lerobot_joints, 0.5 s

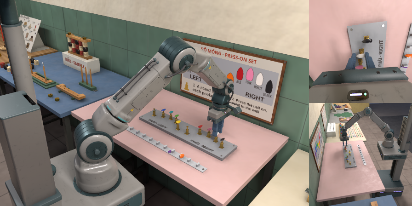R joints 19 44 21 89 -18 50 -88, 629 -52 884, 1 0 -100, -99 -11 -1, 28. Torso joints 500. Base. Camera -280 -731 1581, 56 69 -45, 78 -63 1
{"j1.pos": 19.0, "j2.pos": 43.6, "j3.pos": 20.6, "j4.pos": 89.1, "j5.pos": -18.3, "j6.pos": 50.2, "j7.pos": -88.0, "grip.pos": 25, "t1.pos": 499.7, "forward.pos": 0.0, "left.pos": 0.0, "turn_left.pos": 0.0}

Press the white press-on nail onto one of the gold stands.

{"j1.pos": 19.1, "j2.pos": 43.1, "j3.pos": 20.7, "j4.pos": 89.0, "j5.pos": -18.1, "j6.pos": 51.2, "j7.pos": -88.2, "grip.pos": 0, "t1.pos": 499.2, "forward.pos": 0.0, "left.pos": 0.0, "turn_left.pos": 0.0}
